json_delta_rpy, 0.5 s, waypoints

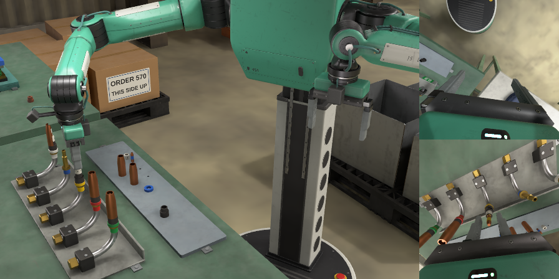R 639 -350 162, 0 0 -100, -61 -79 0, 35. L 426 281 331, 0 0 -100, 0 100 0, 110. Base. Camera 1501 606 884, -75 -47 -47, -52 85 -1

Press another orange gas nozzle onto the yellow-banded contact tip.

{"right": {"position": {"x": -20.4, "y": 3.7, "z": 40.5}, "rotation": {"roll": 0.0, "pitch": 0.0, "yaw": 0.5}}, "left": {"position": {"x": 0.0, "y": -0.1, "z": 0.1}, "rotation": {"roll": 0.1, "pitch": -0.1, "yaw": 0.0}}, "base": {"forward": -0.2, "left": -0.1, "turn_left": 0.0}}
